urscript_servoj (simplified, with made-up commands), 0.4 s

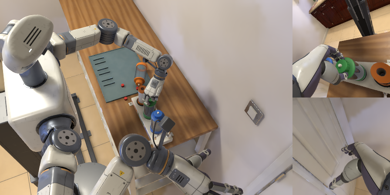R joints 57 108 -20 129 57 -81 131, 436 -504 666, 88 0 -48, 6 -99 12, 96, tips 15 -12 123, 21 106 124, 4 106 125, -13 107 122, -28 104 102. L joints 76 24 -94 72 117 -83 -103, 501 77 186, 0 0 -100, 82 57 0, 34, tips 15 -22 124, 24 -72 125, 6 -71 124, -10 -43 56, -22 -41 51. Torso joints 898. Base. Camera 183 -637 1269, 23 54 -81, 93 -37 1
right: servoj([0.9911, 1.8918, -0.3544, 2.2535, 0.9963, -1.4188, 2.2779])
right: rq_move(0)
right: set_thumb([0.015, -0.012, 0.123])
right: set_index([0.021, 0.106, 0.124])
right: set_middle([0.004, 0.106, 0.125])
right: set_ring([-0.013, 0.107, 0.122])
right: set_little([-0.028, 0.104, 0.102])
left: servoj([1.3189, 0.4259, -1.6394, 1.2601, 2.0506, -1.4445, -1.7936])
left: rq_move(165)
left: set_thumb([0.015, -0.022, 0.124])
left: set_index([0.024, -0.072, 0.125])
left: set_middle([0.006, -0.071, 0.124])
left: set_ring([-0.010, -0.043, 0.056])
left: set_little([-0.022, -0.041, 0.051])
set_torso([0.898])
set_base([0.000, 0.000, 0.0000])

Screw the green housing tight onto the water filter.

right: servoj([0.9988, 1.8981, -0.3625, 2.2589, 0.9987, -1.4145, 2.2812])
left: servoj([1.3749, 0.2086, -1.7453, 1.1126, 1.9146, -1.7876, -2.4204])
left: rq_move(203)
left: set_thumb([0.017, -0.047, 0.117])
left: set_index([0.022, -0.060, 0.122])
left: set_middle([0.006, -0.060, 0.121])
left: set_little([-0.021, -0.041, 0.051])
set_torso([0.899])
set_base([0.000, 0.000, -0.0001])
